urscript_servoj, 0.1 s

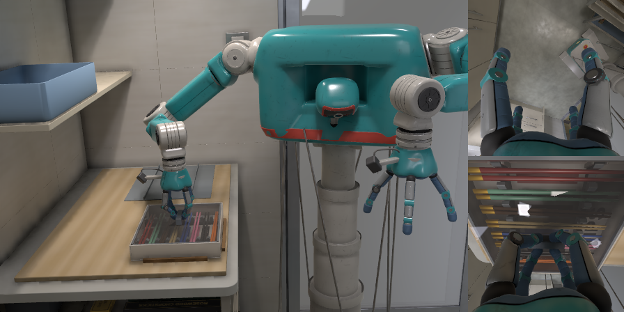R joints 5 54 -18 121 -126 97 62, 317 -366 861, 1 3 -100, -91 42 0, 19, tips 0 -15 121, 16 0 123, 0 17 122, -17 0 122. L joints 74 47 -66 89 -95 91 -34, 503 204 1011, 0 0 -100, 0 -100 0, 126, tips 0 73 123, 73 0 123, 0 -73 123, -73 0 123. Torso joints 519. Base. Camera 1394 208 1387, -89 -34 -29, -35 94 -4
servoj([0.0835, 0.9388, -0.3153, 2.1192, -2.2026, 1.6940, 1.0784]) # right
rq_move(217) # right
set_thumb([0.000, -0.015, 0.121]) # right
set_index([0.016, 0.000, 0.123]) # right
set_middle([0.000, 0.017, 0.122]) # right
set_ring([-0.017, 0.000, 0.122]) # right
servoj([1.2909, 0.8266, -1.1570, 1.5578, -1.6558, 1.5798, -0.5989]) # left
rq_move(0) # left
set_thumb([0.000, 0.073, 0.123]) # left
set_index([0.073, 0.000, 0.123]) # left
set_middle([0.000, -0.073, 0.123]) # left
set_ring([-0.073, 0.000, 0.123]) # left
set_torso([0.519])
set_base([0.000, 0.000, 0.0000])

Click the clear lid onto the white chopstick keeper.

servoj([0.0845, 0.9375, -0.3189, 2.1209, -2.2058, 1.6944, 1.0815]) # right
rq_move(227) # right
servoj([1.2904, 0.8264, -1.1573, 1.5564, -1.6563, 1.5789, -0.6000]) # left
set_base([0.000, 0.000, 0.0001])
